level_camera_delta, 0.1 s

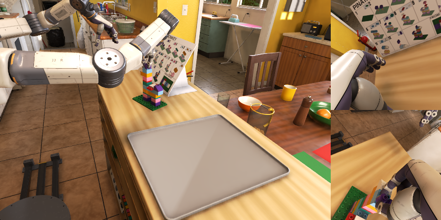R -74 300 935, -1 100 1, -70 -2 71, 4, tips 16 32 124, 16 58 126, 7 45 63, -10 43 56, -22 42 51. L -292 247 1105, 0 100 0, -69 0 -72, 96, tips 15 12 123, 21 -106 124, 4 -106 125, -13 -107 122, -28 -104 102. Camera 495, 2 50 87, 100 -4 0

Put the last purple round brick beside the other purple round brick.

R501503500500500500496t500500500i500500500m500500500r500499500l501500500 L501500501
